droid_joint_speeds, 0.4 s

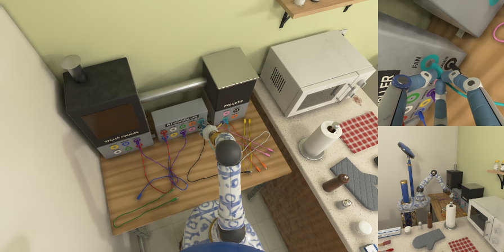R joints 11 36 -8 119 -40 -30 -149, 628 -106 124, 76 5 -64, -64 4 -76, 7, tips 0 -16 147, 8 5 148, -8 4 147. Torso joints 588. Base. Camera 9 180 1335, 47 -15 -87, -32 -95 -1

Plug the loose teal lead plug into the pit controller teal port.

[0.00, 0.00, 0.00, -0.01, -0.01, 0.01, 0.01, 1.00, 0.000, 0.000, 0.000, 0.000, 0.000, 0.000, 0.000, 0.000, 0.000, 0.000, 0.000, 0.000, 0.000]
